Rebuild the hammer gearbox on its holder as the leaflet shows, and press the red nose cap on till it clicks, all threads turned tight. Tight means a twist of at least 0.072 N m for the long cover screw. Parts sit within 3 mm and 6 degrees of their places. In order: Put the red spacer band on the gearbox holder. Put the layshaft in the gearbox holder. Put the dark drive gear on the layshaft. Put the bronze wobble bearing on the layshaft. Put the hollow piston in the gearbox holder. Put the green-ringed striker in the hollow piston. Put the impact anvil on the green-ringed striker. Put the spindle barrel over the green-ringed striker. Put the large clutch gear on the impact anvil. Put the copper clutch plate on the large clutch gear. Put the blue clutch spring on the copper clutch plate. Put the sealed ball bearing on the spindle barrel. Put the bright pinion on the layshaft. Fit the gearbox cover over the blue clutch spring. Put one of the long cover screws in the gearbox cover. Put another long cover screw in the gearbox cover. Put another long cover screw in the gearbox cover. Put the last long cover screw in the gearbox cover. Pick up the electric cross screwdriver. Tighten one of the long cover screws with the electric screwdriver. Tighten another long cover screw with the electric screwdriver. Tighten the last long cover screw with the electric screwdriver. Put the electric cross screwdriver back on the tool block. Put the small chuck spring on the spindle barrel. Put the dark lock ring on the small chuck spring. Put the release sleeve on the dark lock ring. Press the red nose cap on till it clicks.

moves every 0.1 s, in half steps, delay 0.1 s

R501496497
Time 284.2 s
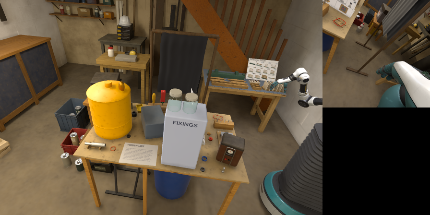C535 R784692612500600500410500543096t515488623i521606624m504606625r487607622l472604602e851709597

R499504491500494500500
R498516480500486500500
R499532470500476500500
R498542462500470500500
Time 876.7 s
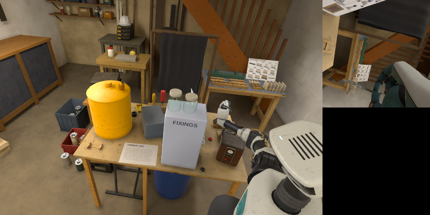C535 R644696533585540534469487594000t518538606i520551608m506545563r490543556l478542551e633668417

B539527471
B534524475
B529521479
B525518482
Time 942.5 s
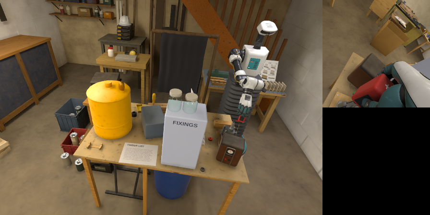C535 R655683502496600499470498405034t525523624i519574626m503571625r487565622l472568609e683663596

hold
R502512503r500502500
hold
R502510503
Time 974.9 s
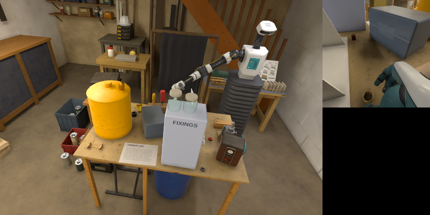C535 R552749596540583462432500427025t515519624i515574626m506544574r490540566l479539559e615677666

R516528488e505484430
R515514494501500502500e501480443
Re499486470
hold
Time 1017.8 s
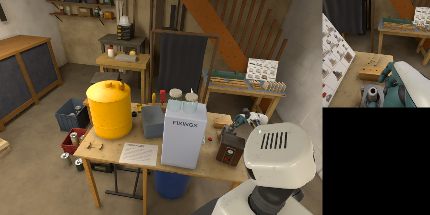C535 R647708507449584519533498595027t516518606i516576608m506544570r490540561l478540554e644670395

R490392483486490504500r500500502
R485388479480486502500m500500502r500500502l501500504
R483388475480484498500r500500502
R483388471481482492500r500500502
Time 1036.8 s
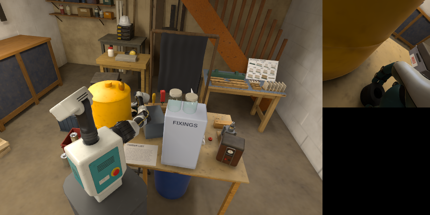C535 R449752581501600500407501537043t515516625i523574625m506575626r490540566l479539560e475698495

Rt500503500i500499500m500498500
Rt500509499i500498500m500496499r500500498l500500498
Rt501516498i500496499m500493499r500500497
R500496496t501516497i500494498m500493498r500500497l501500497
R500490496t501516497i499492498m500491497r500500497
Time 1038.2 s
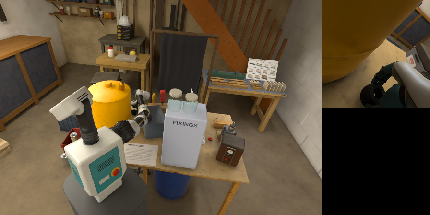C535 R449747581501600500407501537040t516518624i524573625m507574625r490541557l479540552e477697495

R499472498500500504500
R499448503502500508500
R499432505503498510500r500502499l500501499
R496426505503498510500
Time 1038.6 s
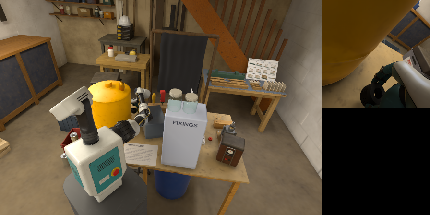C535 R449741582497600501407497536040t516518624i524573625m507574625r490542557l478541552e478695496

R497422507503498512500
R499420505503498512500
R498412504504496514500
R499404503505496513500
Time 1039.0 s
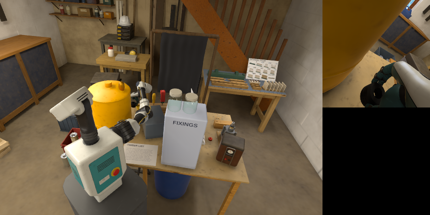C535 R448725585489599503407488535040t516518624i524572625m507574625r490543556l478542551e478689498

R500396500506496515500
R501390497506494518500
R500386493507492519500
R499384491509492518500
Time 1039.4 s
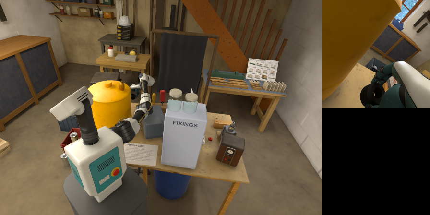C535 R447704586477597506408476530040t516518624i524572625m507574625r490543556l478542551e478681500

R499388487510492517500
R498388485509492515500
R496388481509490515500
R492386479511488514500
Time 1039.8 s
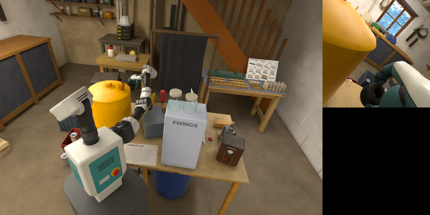C535 R447681585465593511410463523040t516518624i523572625m507574625r490543556l478542551e478671502

R486388476512488512500
R477390474512490509500
R467394473512490504500
R458396472512490500500
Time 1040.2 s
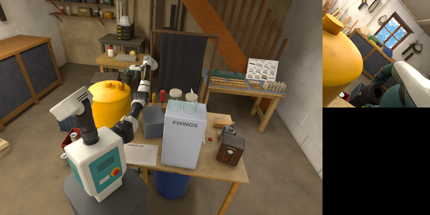C535 R443658582457589515412455512040t516518624i523572625m507574625r490543556l478542551e473661503

R446400472511492496500
R437408472510496489500
R427412471510500485500
R419420469509502480500
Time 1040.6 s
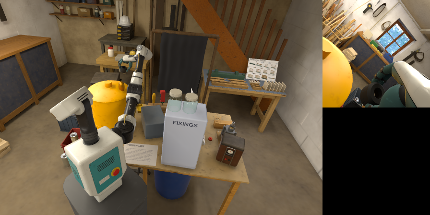C535 R432638577460590520409459504040t516518624i523572625m507574625r490543556l478542551e462648504

R412428469512508477500
R404438469511512475500
R397450468511516472500
R395462469511518472500
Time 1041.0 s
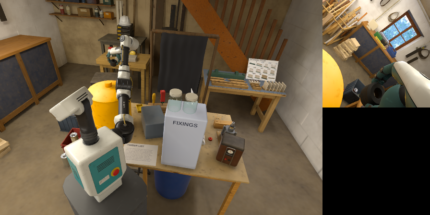C535 R414625572477593528404474508040t516518624i523572625m507574625r490543556l478542551e445637500

R412478473510518478500
R435488481507514484500
R466496490505508492500
R490496494
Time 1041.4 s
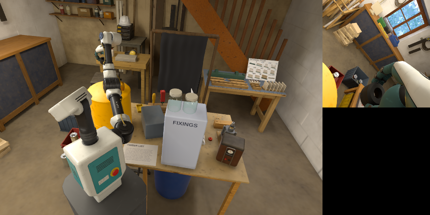C535 R397621568494593536402487517040t516518624i524572625m507574625r490543556l478542551e428634495

hold
hold
hold
hold
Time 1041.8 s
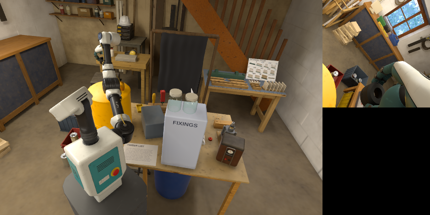C535 R397621568494593536402487518040t516518624i524572625m507574625r490543556l478542551e427634494

hold
R500498496
R500500496
hold
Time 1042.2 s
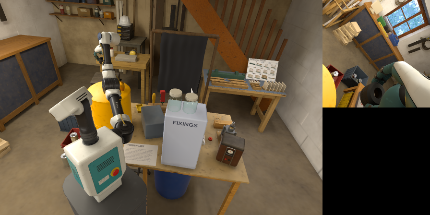C535 R397621568494593536402487518040t516518624i524572625m507574625r490543556l478542551e427634494

hold
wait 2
B498500501
B495500503
B492500505
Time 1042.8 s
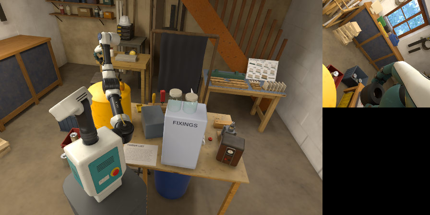C535 R396622568494593536402487518040t516518624i524572625m507574625r490543556l478542551e427635494

B488501507
B484501509
B480501511
B478500512
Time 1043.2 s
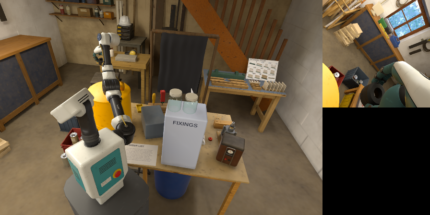C535 R396622564494593536402487516040t516518624i524572625m507574625r490543556l478542551e428635491

B474500515
B471501517
B467501519
Rt499516497 B464501520
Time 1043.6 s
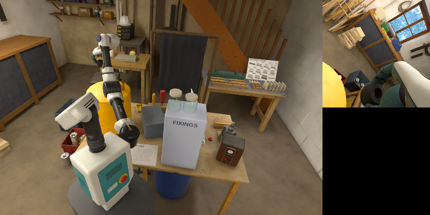C535 R396622555492593536401487511040t516518624i524572625m507574625r490543556l478542551e432635483

B461501522
B458501524
B455501525
B452501527
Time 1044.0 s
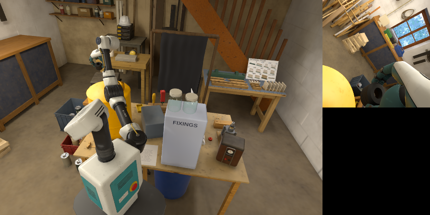C535 R397621540490593535401487505040t515518624i523572625m507574625r490543556l478542551e437635471

B450500529
B447500530
B444501532
B442501533
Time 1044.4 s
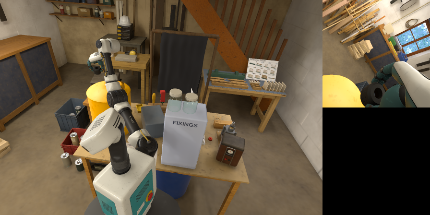C535 R400622523487593534401487496040t515518624i523572625m507574625r490543556l478542551e446635457

Rt501516497 B439501535
B437501536
B435500537
B433500538
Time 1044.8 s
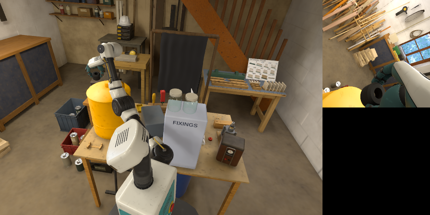C535 R405622501483593533402487486040t515518624i523572625m507574625r490543556l478542551e457635441

B432500539
B429500540
B429501540
B428501541
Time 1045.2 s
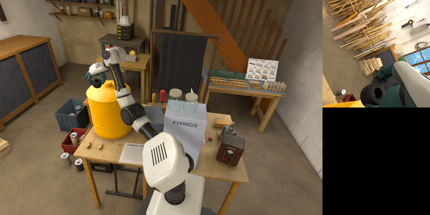C535 R414622478480593530404487475040t515518624i523572625m507574625r490543556l478542551e472635424

B426500543
B425500543
Rt502516497 B425500542
B424500543
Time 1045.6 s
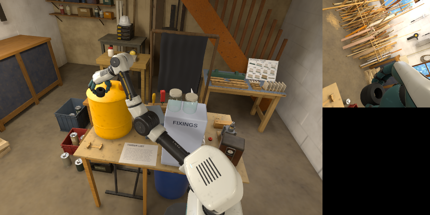C535 R426622453476593528408487463040t515518624i523572625m507574625r490543556l478542551e491635407

B422500545
B422500545
B423500544
B422500544
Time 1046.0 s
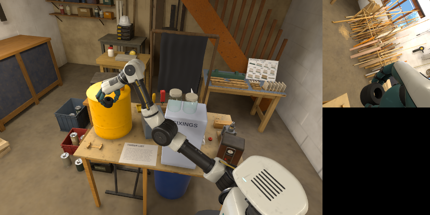C535 R442621430472593524414487451040t516518624i524572625m507574625r490543556l478542551e512635393

B423500544
B424500543
B423500544
B425500543
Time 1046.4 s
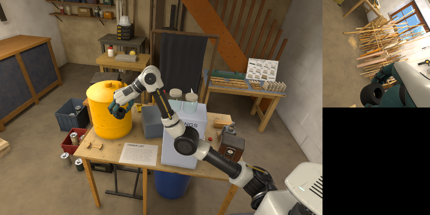C535 R460622409470593520421487440040t516518624i524572625m507574625r490543556l478542551e535635382

B425500543
R503496498 B426501542
B427501542
B429500541
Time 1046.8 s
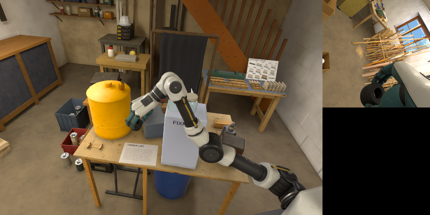C535 R481622391467593516429487430040t516518624i524572625m507574625r490543556l478542551e559635374

B430500540
B431500539
B434501537
B435501537
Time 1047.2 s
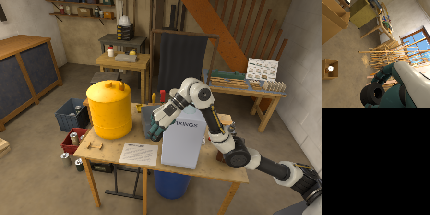C535 R503621377465593512438487422040t516518624i524572625m507574625r490543556l478542551e582634369

B438501535
B440500534
B442500533
B445501532
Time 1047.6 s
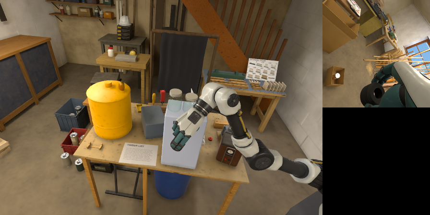C535 R523622366464593508447487416040t516518624i524572625m507574625r490543556l478542551e603634367

B447501530
B450501528
B452501527
B455501526
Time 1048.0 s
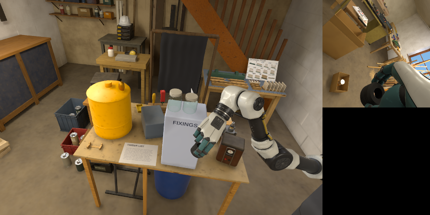C535 R541622360464593505455487412040t516518624i524572625m507574625r490543556l478542551e620634367

B459500524
Rt499516497 B462500522
B465501520
B468501518
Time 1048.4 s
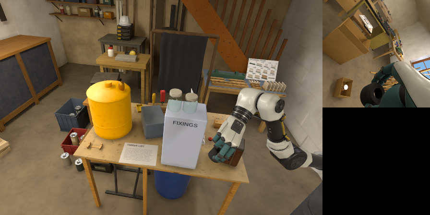C535 R556622355463593502461487409040t516518624i524572625m507574625r490543556l478542551e634634369

B471501516
B474501515
B478501513
B482500511
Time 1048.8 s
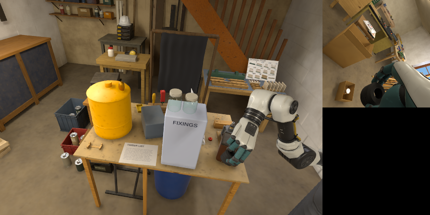C535 R566622353463593501466487407040t515518624i523572625m507574625r490543556l478542551e644634370

B485500509
B488500506
B492501504
B496501502
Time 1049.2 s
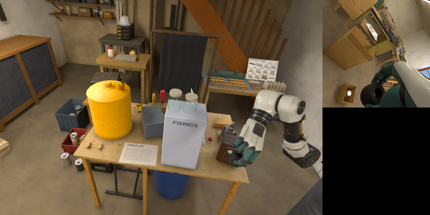C535 R572622352463593500469487406040t515518624i523572625m507574625r490543556l478542551e649634371

B498500501
Rt501516497 B497498500
B494495500
B491493500
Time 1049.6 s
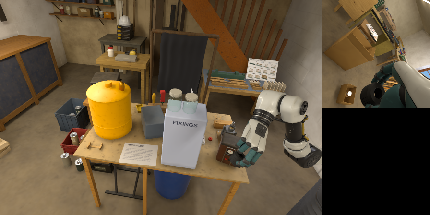C535 R573622351463593500469487406040t515518624i523572625m507574625r490543556l478542551e650634372

B488491500
B484488500
B481486500
B478484500
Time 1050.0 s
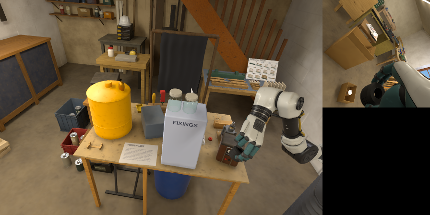C535 R574621358463593499469487406040t515518624i523572625m507574625r490543556l478542551e652635378

B475481500
B472479501
B471478500
B468476500
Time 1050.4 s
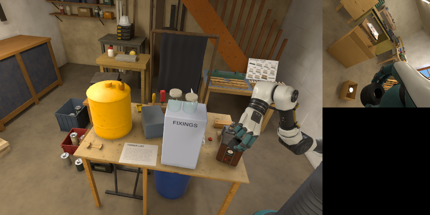C535 R578622371463593499469487406040t515518624i523572625m507574625r490543556l478542551e655635391

B465474500
B463473501
B462472500
B460470500
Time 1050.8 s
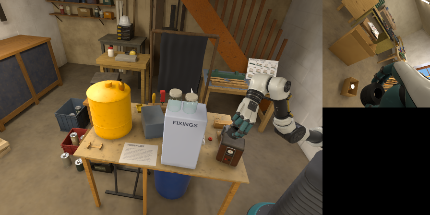C535 R582622388463593499469487406040t515518624i523572625m507574625r490543556l478542551e659635408

B459469500
B458469500
B457468500
B457468501
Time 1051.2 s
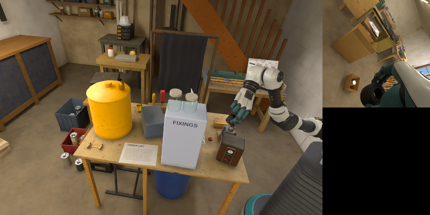C535 R587622410463593499469487406040t515518624i523572625m507574625r490543556l478542551e665635430

B456467501
B456467500
B456467500
B457468500
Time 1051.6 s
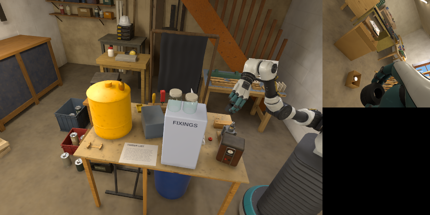C535 R593622432463593499469487406040t515518624i523572625m507574625r490543556l478542551e670635452

Rt502516497i499493499 B457468500
B458469500
B460470501
B461471500
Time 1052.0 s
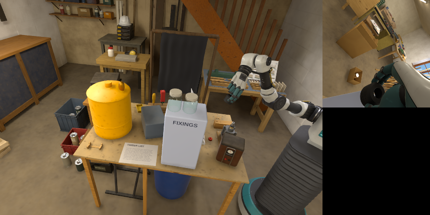C535 R598622454463593499469487406040t516518624i523573625m507574625r490543556l478542551e676635474

B463473500
B465474500
B467475500
B470477500
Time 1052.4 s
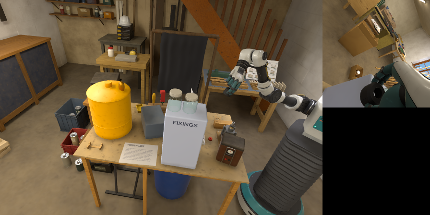C535 R603622474463593499469487406040t516518624i523573625m507574625r490543556l478542551e681634494

B472480501
B475481501
B478483500
B481486500
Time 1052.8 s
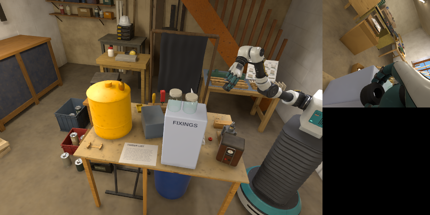C535 R607622489463593499470487406040t516518624i523573625m507574625r490543556l478542551e684634508

B483488500
Rt499516497 B486490500
B490493500
B494495500
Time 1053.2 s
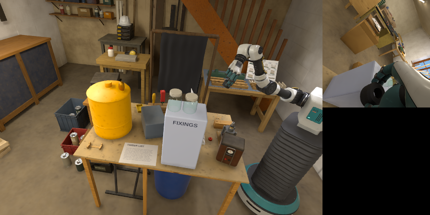C535 R609622498463593499470487406040t516518624i523573625m507574625r490543556l478542551e686634517

B497497500
hold
hold
hold
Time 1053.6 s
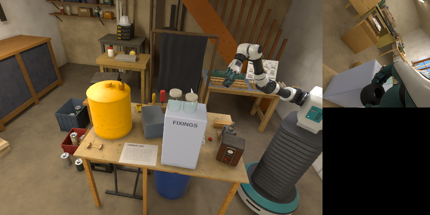C535 R610622500463593499470487406040t515518624i523573625m507574625r490543556l478542551e687634520

hold
hold
hold
hold
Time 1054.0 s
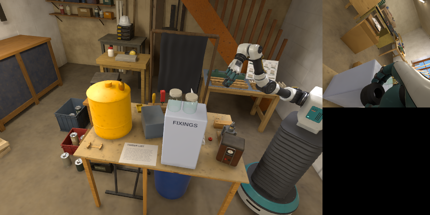C535 R610622500463593499470487406040t515518624i523573625m507574625r490543556l478542551e687635520

R503500501
R495516503497502499500
R486538508492504498500
R477566516488504496500
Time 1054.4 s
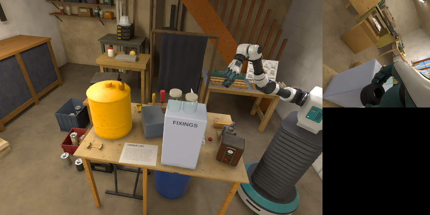C535 R609623500463593499469487406040t515518624i523573625m507574625r490543556l478542551e686636520

R473584521485506495500
R479592524486506492500
R492594526487504494500
R507594524490502494500
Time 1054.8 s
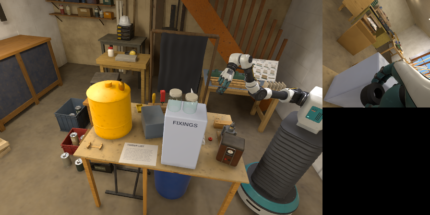C535 R603640503467594492465480409040t515518624i523573625m507574625r490543556l478542551e681654527

R519594521494500494500
R533590516498496492500
R544588511501492490500
R557582506503490489500
